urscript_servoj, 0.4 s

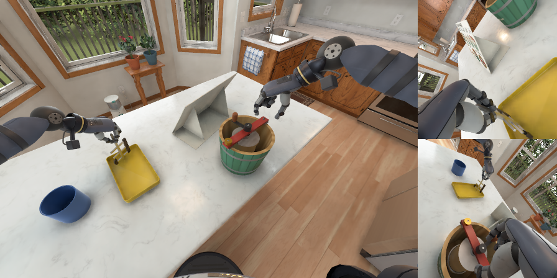R joints 105 57 -98 95 121 -64 -39, 538 -217 330, 0 0 -100, 31 95 0, 33, tips 15 13 124, 15 80 125, 6 44 74, -10 40 66, -21 39 59. L joints 66 70 -74 90 96 -47 -45, 578 385 178, 19 14 -97, -61 80 0, 0, tips 18 -38 124, 25 -51 126, 6 -54 125, -10 -43 56, -22 -42 51. Torso joints 874. Base. Head -2 48. Camera 130 -3 664, 67 -2 -74, -4 -100 0
servoj([1.8340, 0.9977, -1.7146, 1.6500, 2.1076, -1.1136, -0.6841]) # right
rq_move(167) # right
set_thumb([0.015, 0.013, 0.124]) # right
set_index([0.015, 0.080, 0.125]) # right
set_middle([0.006, 0.044, 0.074]) # right
set_ring([-0.010, 0.040, 0.066]) # right
set_little([-0.021, 0.039, 0.059]) # right
servoj([1.1601, 1.2267, -1.2897, 1.5682, 1.6795, -0.8156, -0.7788]) # left
rq_move(255) # left
set_thumb([0.018, -0.038, 0.124]) # left
set_index([0.025, -0.051, 0.126]) # left
set_middle([0.006, -0.054, 0.125]) # left
set_ring([-0.010, -0.043, 0.056]) # left
set_little([-0.022, -0.042, 0.051]) # left
set_torso([0.874])
set_base([0.000, 0.000, 0.0000])
set_head([-0.0369, 0.8371])

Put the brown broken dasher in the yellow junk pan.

servoj([1.8329, 0.9936, -1.7148, 1.6453, 2.1078, -1.1137, -0.6848]) # right
set_thumb([0.015, 0.014, 0.124]) # right
set_little([-0.021, 0.039, 0.060]) # right
servoj([1.0376, 1.3485, -1.3604, 1.9472, 1.0184, -0.5848, -0.2665]) # left
set_thumb([0.015, -0.049, 0.120]) # left
set_index([0.023, -0.046, 0.124]) # left
set_middle([0.005, -0.045, 0.120]) # left
set_ring([-0.011, -0.042, 0.056]) # left
set_little([-0.022, -0.042, 0.050]) # left
set_base([0.000, 0.000, -0.0001])
